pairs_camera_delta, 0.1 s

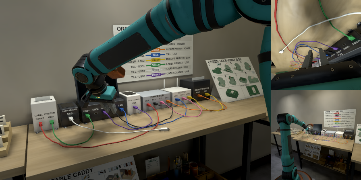R -102 83 855, 27 69 67, -91 -5 42, 23. Camera 330, -5 -98 -19

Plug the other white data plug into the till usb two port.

position x=+45 y=+0 z=-6 rotation rx=+0.5 ry=+12.3 rz=+2.0
